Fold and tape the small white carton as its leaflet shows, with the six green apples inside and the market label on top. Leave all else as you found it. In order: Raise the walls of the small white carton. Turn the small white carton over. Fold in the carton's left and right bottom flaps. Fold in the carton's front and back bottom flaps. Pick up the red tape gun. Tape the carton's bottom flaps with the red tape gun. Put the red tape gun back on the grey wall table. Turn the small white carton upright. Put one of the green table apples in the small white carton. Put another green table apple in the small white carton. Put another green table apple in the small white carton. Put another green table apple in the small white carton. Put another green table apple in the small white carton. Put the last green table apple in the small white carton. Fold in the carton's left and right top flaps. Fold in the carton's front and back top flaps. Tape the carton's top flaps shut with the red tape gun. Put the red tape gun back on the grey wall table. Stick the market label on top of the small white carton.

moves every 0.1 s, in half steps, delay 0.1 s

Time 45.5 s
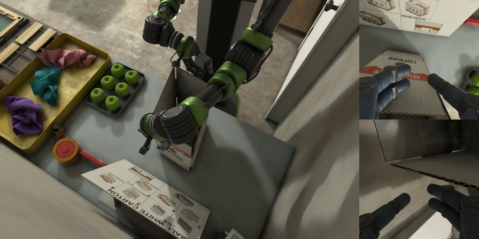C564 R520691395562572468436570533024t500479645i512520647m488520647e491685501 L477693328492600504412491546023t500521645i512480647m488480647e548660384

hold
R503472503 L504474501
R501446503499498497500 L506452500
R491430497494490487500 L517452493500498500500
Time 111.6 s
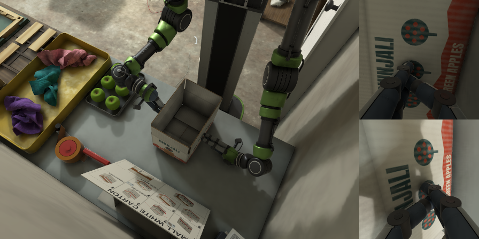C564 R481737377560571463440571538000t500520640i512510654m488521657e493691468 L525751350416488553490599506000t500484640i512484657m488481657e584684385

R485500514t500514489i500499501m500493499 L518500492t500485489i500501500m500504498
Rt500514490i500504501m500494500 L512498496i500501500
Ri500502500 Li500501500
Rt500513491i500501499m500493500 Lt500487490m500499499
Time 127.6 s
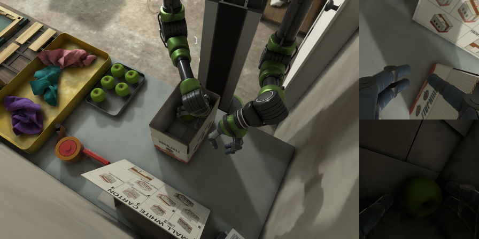C564 R507752382465590527406465497076t500453645i512546647m488546647e489691452 L532704327482595476402486515023t500521645i512480647m488480647e586691411

R506360489460496471500
R507354488456496469500
R507354488456496467500
R509356488456496467500
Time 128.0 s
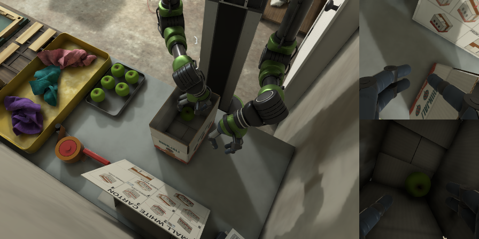C564 R508730379480598506402480501076t500453645i512546647m488546647e487692460 L532704327482595476402485515023t500521645i512480647m488480647e586691411

R508368490461496471500
R502384490466498475500t500498500i500501500m500502500
R479416499476506483500
R450446508485516488500
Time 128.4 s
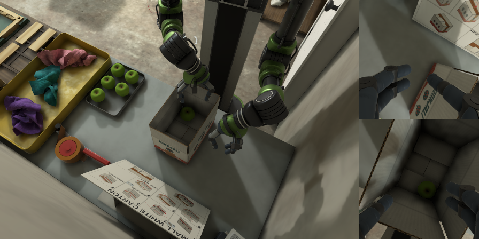C564 R510703376501597477400501501076t500453645i512546647m488546647e487692464 L532704327482595476402486515023t500521645i512480647m488480647e586691411

R413474524496528492500
R383492536504538495500
R368508548510546495500
R365522558515552495500
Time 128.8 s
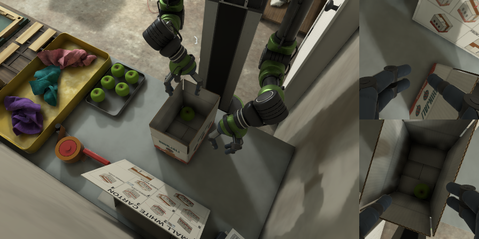C564 R497697379503596472402508516078t500451645i512547647m488547647e488691469 L532704327482595476402485515023t500521645i512480647m488480647e586691411

R368534565515554493500
R373544569515556493500
R379556571515558493500
R383566573515560493500
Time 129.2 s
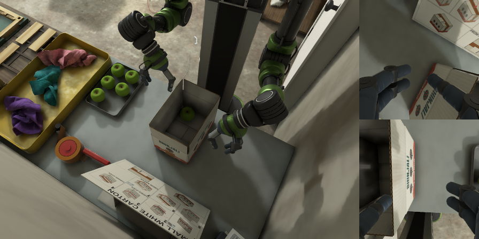C564 R473702390501598480412510547078t500451645i512547647m488547647e495690475 L532704327482595476402486515023t500521645i512480647m488480647e586691411

R389576573515558495500
R392582570514556497500
R395588568513552500500
R397592567512550502500
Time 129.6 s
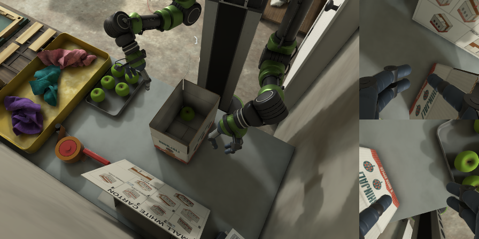C564 R453714402500599488434509575078t500451645i512547647m488547647e503689475 L532704327482595476402486515023t500521645i512480647m488480647e586691411

R400596566512544507500
R405594564513538511500
R420582552514530514500
R441566540512520513500
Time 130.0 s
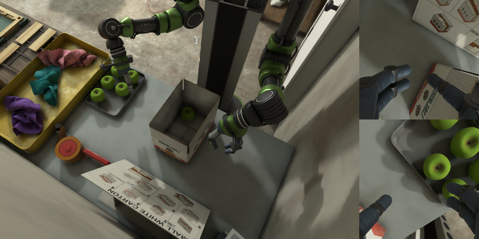C564 R435731414496600495458502591078t500451645i512547647m488547647e506689471 L532704327482595476402486515023t500521645i512480647m488480647e586691410

R466540524
hold
hold
hold
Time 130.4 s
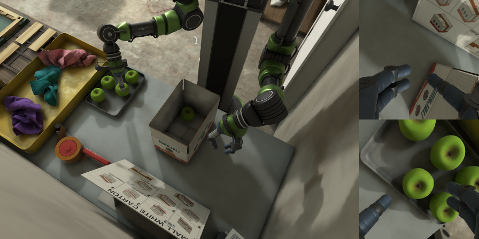C564 R427739419491600501466496594078t500451645i512547647m488547647e505690469 L532704327482595476402486515023t500521645i512480647m488480647e586691410

R502500501
hold
hold
R502520501
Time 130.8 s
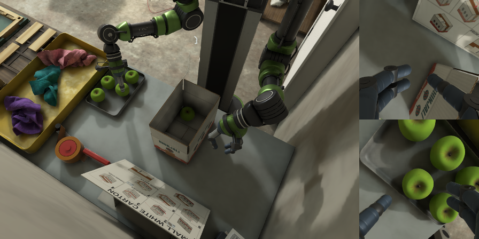C564 R427739419490600501466495594078t500451645i512547647m488547647e505690469 L532704327482595476402486515023t500521645i512480647m488480647e586691411

R502542501
R502556501
R502558501
R502556501
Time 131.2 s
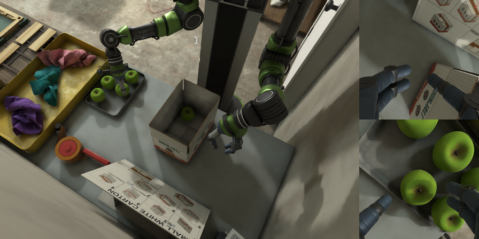C564 R427747419490600502466495594078t500451645i512547647m488547647e505690469 L532704327482595476402486515023t500521645i512480647m488480647e586691411

R502550501t500505500i500496500m500496500
R501534503t500506500m500495500
Ri500495500m500495500
Rt500505500i500495500m500495500
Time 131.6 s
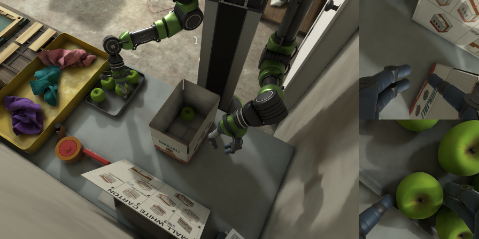C564 R427754419490600502466495594072t500455645i512544647m488545647e505690469 L532704327482595476402486515023t500521645i512480647m488480647e586691410

Rt500505500i500495500m500495500
Rt500505500i500495500m500495500
Rt500505500i500495500m500495500
Rt500499500i500500499m500495500
Rt500501500i500499500m500499500
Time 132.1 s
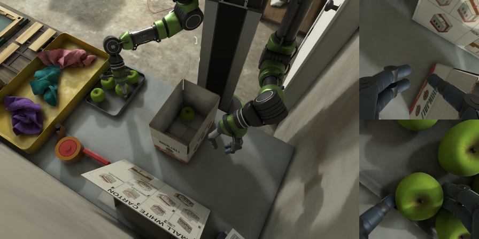C564 R427755419490600501466495594061t500460645i512540647m488538647e505690469 L532704327482595476402486515023t500521645i512480647m488480647e586691411

Rt500506500i500496500m500497500
Rt500511499i500492499m500495499
Rt500513498i500491499m500492499
R500494500t500511498i500490499
R500472500t500512498i500489499m500491499
R502444501
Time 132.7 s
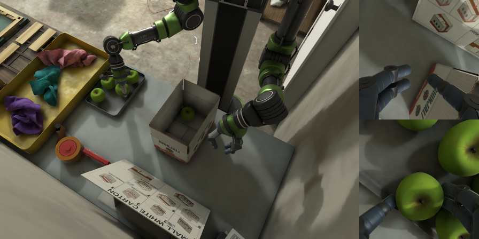C564 R427755419490600501466495594059t500462645i512539647m488537647e505690469 L532704327482595476402486515023t500521645i512480647m488480647e586691410

R508426496498498499500
R517416487496494499500
R539410463492482497500
R560406439488470498500
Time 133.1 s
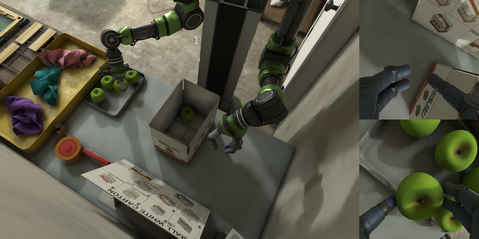C564 R428744418490600500465496593059t500462645i512539647m488537647e506689470 L532704327482595476402486515023t500521645i512480647m488480647e586691411

R576404423483458500500
R583402417480452503500
R585400416479446505500
R585398416480444510500
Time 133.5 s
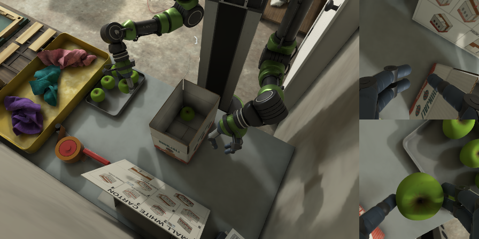C564 R440727405491599490445504583059t500462645i512539647m488537647e505689474 L532704327482595476402486515023t500521645i512480647m488480647e586691411

R586398414478442513500
R588402415478440515500
R589406411477440517500
R591412407477440522500
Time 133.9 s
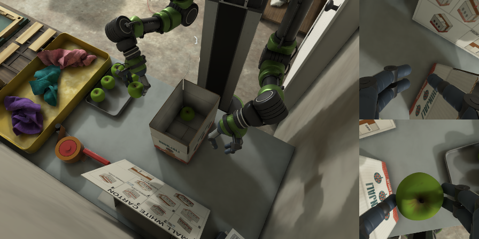C564 R455709389489596474419507558059t500462645i512539647m488537647e498690475 L532704327482595476402486515023t500521645i512480647m488480647e586691410

R595422400477440522500
R600432398479442522500
R607448396482446521500
R614464396486448521500
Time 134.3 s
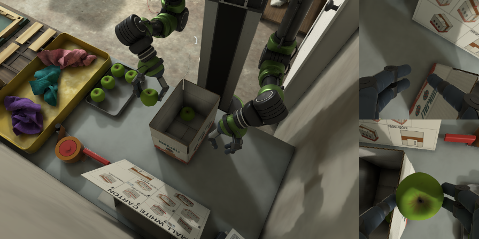C564 R471695372489590459403499525059t500462645i512539647m488537647e489692466 L532704327482595476402486515023t500521645i512480647m488480647e586691411

R617488404491452518500
R614510413496458516500
R590534439502470511500
R558554462504482508500
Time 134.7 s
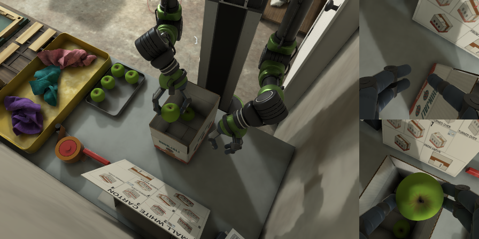C564 R491692354491587451401488497059t500462645i512539647m488537647e486691451 L532704327482595476402486515023t500521645i512480647m488480647e586691411

R528582482507492505500
R509604493510498502500
R503618499513500500500
R499622497512500502500
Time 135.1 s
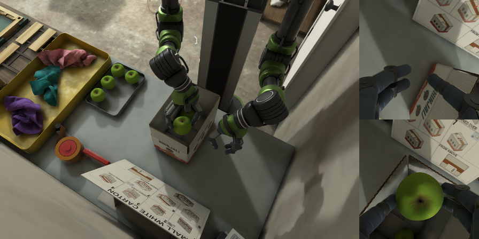C564 R499705349491589454402485488059t500462645i512539647m488537647e487691450 L532704327482595476402486515023t500521645i512480647m488480647e586691411

R499622497512500502500
R499622497512500502500
R500622500512502502500
R500618500510502502500
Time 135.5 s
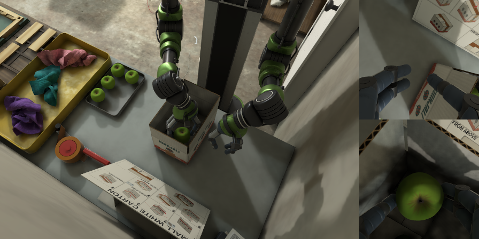C564 R498727348491592462402485487059t500462645i512539647m488537647e487691452 L532704327482595476402486515023t500521645i512480647m488480647e586691411

R500600500510500502500
R500580500508500501500
R500564500506500500500
R499554502t500508499i500492499m500493499
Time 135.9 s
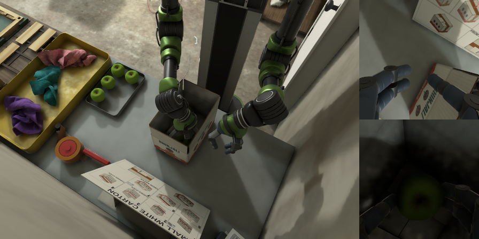C564 R498747347489594468402485487059t500462645i512539647m488537647e487691450 L532704327482595476402486515023t500521645i512480647m488480647e586691411

R499534502502500501500t500503500i500497500m500498500
Rt500499500i500501500m500501500
Rt500498500i500502500m500502500
Rt500497500i500503500m500503500
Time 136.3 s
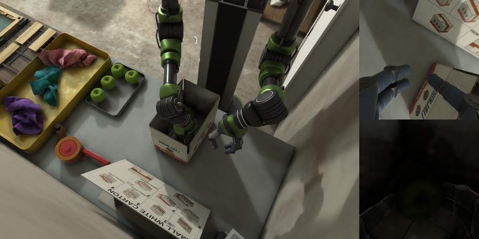C564 R498754347489595470402485487061t500461645i512540647m488538647e487691448 L532704327482595476402486515023t500521645i512480647m488480647e586691411

Rt500496500i500504500m500504500
Rt500493500i500507500m500507500
Ri500505500
Ri500502500
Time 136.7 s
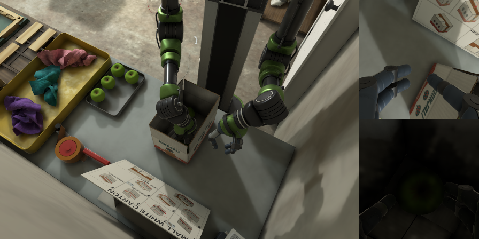C564 R498754347489595470402484487068t500458645i512544647m488541647e487691448 L532704327482595476402486515023t500521645i512480647m488480647e586691411

Ri500499500
hold
hold
R499494502
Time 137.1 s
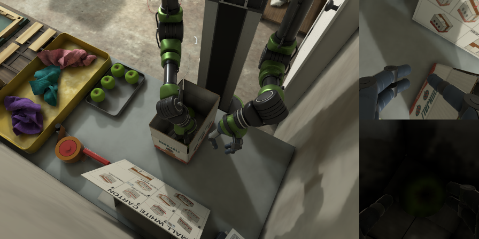C564 R498754347489595470402484487076t500453645i512547647m488546647e487691448 L532704327482595476402486515023t500521645i512480647m488480647e586691411

R501470503498500499500
R501440503494500498500
R501400504490500498500
R500370506486500497500
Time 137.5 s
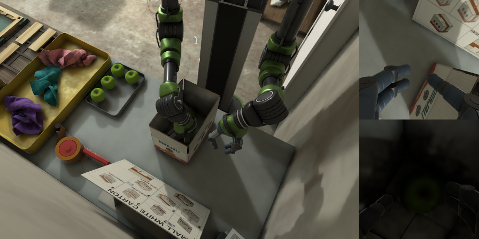C564 R498749347490594469402485487076t500453645i512546647m488546647e487691449 L532704327482595476402486515023t500521645i512480647m488480647e586691411

R501350509485498499500
R502346507484498498500
R502346507484498498500
R500350506486500497500
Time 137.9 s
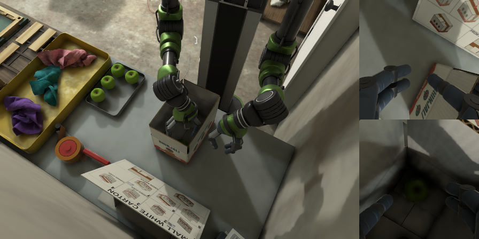C564 R499725348491591460402485487076t500453645i512546647m488546647e487691452 L532704327482595476402486515023t500521645i512480647m488480647e586691411

R497372509489500496500
R489402517493504495500t500499500i500501500m500501500
R466438541501512485500
R439466569509522476500t500499500
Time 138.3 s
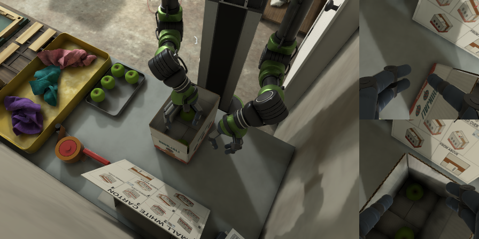C564 R498701349493588453402486489076t500453645i512546647m488546647e487691449 L532704327482595476402486515023t500521645i512480647m488480647e586691411

R414490597517532466500m500501500
R402506613520540463500
R397518620522548461500
R397528620522554461500
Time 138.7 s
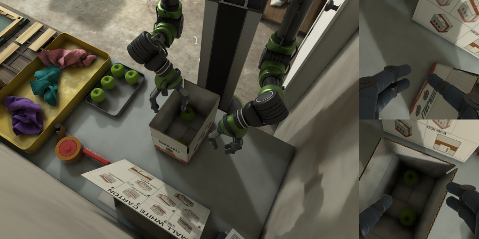C564 R485698364502592461400505506078t500452645i512547647m488547647e486692459 L532704327482595476402485515023t500521645i512480647m488480647e586691411

R400538619523560466500
R401546615521562471500
R402556613521564478500
R404564612522564485500
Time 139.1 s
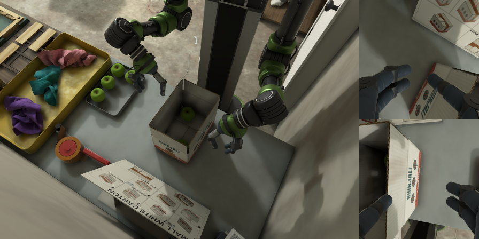C564 R467704386511595470412523541078t500452645i512547647m488547647e494691470 L532704327482595476402486515023t500521645i512480647m488480647e586691411

R408572614522562491500
R414576614524558498500
R424580617525554502500
R431582622526550505500
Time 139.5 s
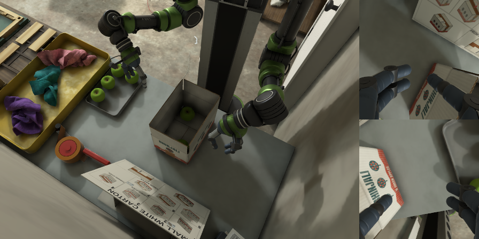C564 R451716406510597478436523573078t500452645i512547647m488547647e506689472 L532704327482595476402486515023t500521645i512480647m488480647e586691411

R442584626527544508500
R452584623527538508500
R469580604525528507500
R480570578519518507500
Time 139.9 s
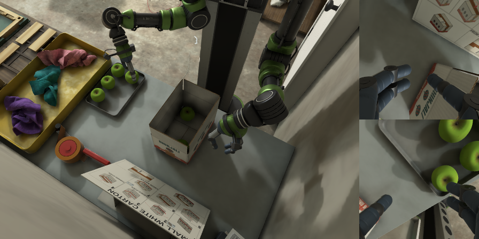C564 R439730427503600491459510590078t500452645i512547647m488547647e514688467 L532704327482595476402486515023t500521645i512480647m488480647e586691410

R490546545513508505500
R496522522
hold
hold
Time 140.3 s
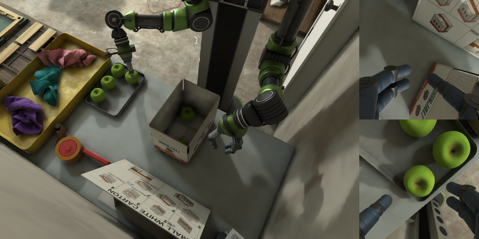C564 R437739437500600499466501594078t500452645i512547647m488547647e516687465 L532704327482595476402486515023t500521645i512480647m488480647e586691410

hold
R500520500
R498540499
R498556499
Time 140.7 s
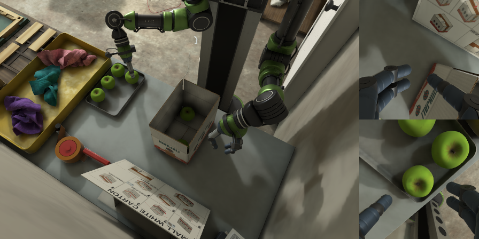C564 R437740438500600500466500594078t500452645i512547647m488547647e516687465 L532704327482595476402486515023t500521645i512480647m488480647e586691410

R499558502
R501558503
R501552503t500505500i500496500m500496500
R502534501m500495500
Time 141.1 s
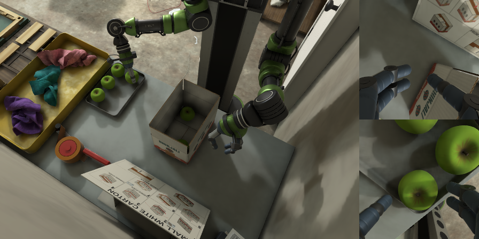C564 R436749437500600500466500594078t500452645i512547647m488547647e516687465 L532704327482595476402486515023t500521645i512480647m488480647e586691410

Rt500505500i500496500m500495500
Rt500505500i500495500m500495500
Rt500505500i500495500m500495500
R499500502t500505500i500495500m500495500
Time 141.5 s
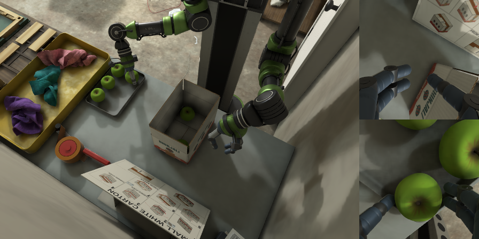C564 R437755437500600500466500594069t500457645i512543647m488542647e515687465 L532704327482595476402486515023t500521645i512480647m488480647e586691410

Rt500501500i500500499m500495500
Rt500499500m500495500
Rt500502500i500498500m500499500
Rt500508499i500495500m500497499
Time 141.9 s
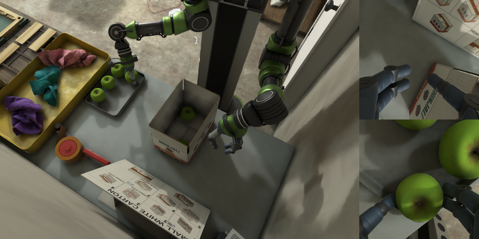C564 R436755437500600500466500594063t500459645i512541646m488537647e515687465 L532704327482595476402486515023t500521645i512480647m488480647e586691410

Rt500512499i500492500m500494499
Rt500512498i500491499m500492499
R501494503t500512498i500490499m500491499
R501472503m500490499
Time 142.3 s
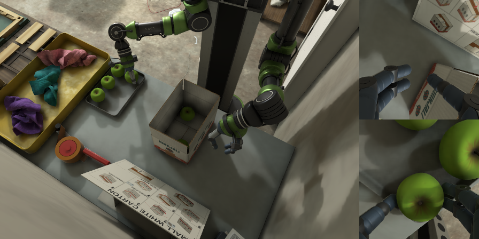C564 R436755437500600500466500594059t500462645i512540647m488537646e515687465 L532704327482595476402486515023t500521645i512480647m488480647e586691410

R502446501
R502424494497498501500
R504412482496494501500
R508406454489482502500
